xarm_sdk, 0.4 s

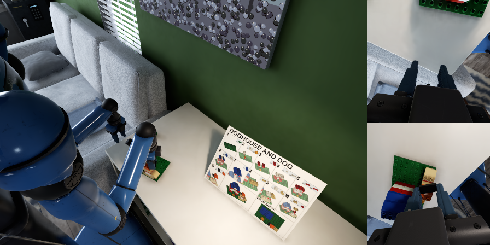R 383 -24 128, 2 1 -100, -68 -73 -2, 31. L 360 261 72, 0 1 -100, -95 -32 0, 41. Base. Camera 126 -548 978, 45 53 -72, 76 -65 0
right.set_servo_cartesian([382.8, -24.5, 128.1, -178.6, -0.3, -43.0])
right.set_gripper_position(281)
left.set_servo_cartesian([359.6, 260.8, 72.3, 179.9, 0.3, -71.3])
left.set_gripper_position(368)
base.move(0.0, 0.0, 0.0)

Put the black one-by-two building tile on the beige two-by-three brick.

right.set_servo_cartesian([361.6, 34.6, 125.7, -178.0, 0.8, -68.5])
right.set_gripper_position(0)
left.set_servo_cartesian([359.4, 260.6, 72.7, 179.9, 0.3, -71.3])
base.move(0.2, 0.1, 0.0)
